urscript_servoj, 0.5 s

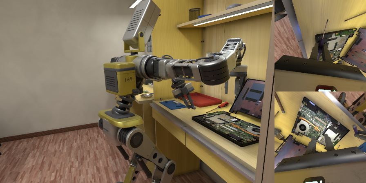R joints 89 105 -71 122 100 -105 -9, 261 -448 194, 0 0 -100, -46 89 0, 28. L joints 71 -20 -89 99 51 -87 -8, 240 -236 84, 23 -37 -90, 79 -48 39, 15. Torso joints 312. Base. Camera -572 -837 399, 58 78 -22, 80 -60 -5
servoj([1.5586, 1.8307, -1.2424, 2.1206, 1.7427, -1.8381, -0.1605]) # right
rq_move(189) # right
servoj([1.2312, -0.3520, -1.5501, 1.7300, 0.8916, -1.5193, -0.1317]) # left
rq_move(221) # left
set_torso([0.312])
set_base([0.000, 0.000, 0.0000])

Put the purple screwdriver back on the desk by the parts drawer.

servoj([1.3238, -0.3082, -1.5499, 1.6084, 1.1989, -1.5442, -0.7826]) # left
rq_move(255) # left
